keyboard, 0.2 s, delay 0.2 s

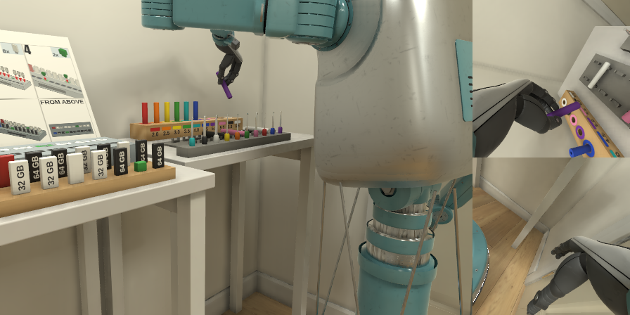R 533 540 1109, 0 100 1, -61 -1 80, 96, tips 15 -12 123, 21 106 124, 4 106 125. L -41 -14 1204, -35 89 28, -60 2 -80, 11, tips 15 -34 124, 24 -60 125, 6 -60 125. Base. Camera 962, 0 19 98, 100 -2 0

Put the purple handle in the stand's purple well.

L> a19 f15 w15 i4 q1 j7 x11
